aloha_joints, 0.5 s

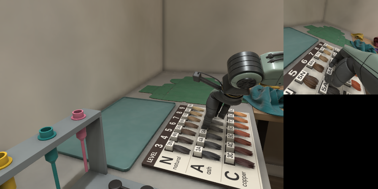R joints -82 -19 105 -41 -80 111, 257 286 835, 10 28 -95, 95 -30 1, 18, tips 19 31 148, 21 81 150, 8 54 75, -13 51 67. Torso joints 788. Base. Camera -369 423 1149, 94 12 -32, 12 -99 -3
[-1.438, -0.328, 1.841, -0.709, -1.395, 1.931, 0.15, 0.019, 0.031, 0.148, 0.021, 0.081, 0.150, 0.008, 0.054, 0.075, -0.013, 0.051, 0.067, 0.788, 0.000, 0.000, 0.000]

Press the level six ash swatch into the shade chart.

[-1.438, -0.340, 1.917, -0.672, -1.440, 1.891, 0.16, 0.020, 0.031, 0.148, 0.021, 0.082, 0.150, 0.008, 0.053, 0.088, -0.013, 0.049, 0.080, 0.788, 0.000, 0.000, 0.000]
